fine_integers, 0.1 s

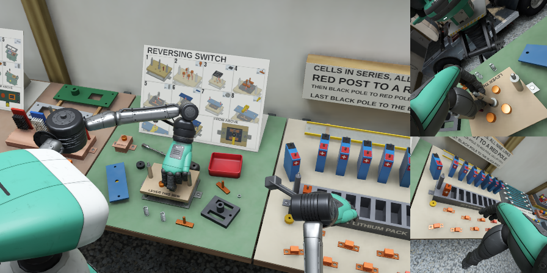R 536 -308 1069, 0 0 -100, 100 0 0, 96, tips 15 -12 123, 21 106 124, 4 106 125, -13 107 122, -28 104 102. L 491 151 915, -5 4 -100, 91 42 -3, 8, tips 15 -34 124, 23 -57 125, 5 -58 125, -10 -42 56, -22 -42 51. Base. Camera -41 -550 1926, 50 52 -69, 68 -73 -5
53552,-30821,106859,-22208,-22207,19,9600,1494,-1202,12307,2112,10564,12424,394,10633,12532,-1255,10668,12163,-2816,10436,10223,49053,15148,91452,-16647,-25944,-115,824,1502,-3411,12403,2280,-5718,12543,507,-5751,12539,-994,-4209,5609,-2184,-4189,5074,0,0,0

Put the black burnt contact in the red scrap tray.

53477,-30848,106874,-22212,-22209,9,9600,1492,-1201,12307,2112,10562,12425,393,10631,12533,-1256,10666,12163,-2816,10434,10224,49028,15060,92299,-16649,-25941,-120,0,1845,-6189,11196,2027,-4216,11911,498,-4457,11808,-1042,-4155,5676,-2114,-4108,5132,2,6,2
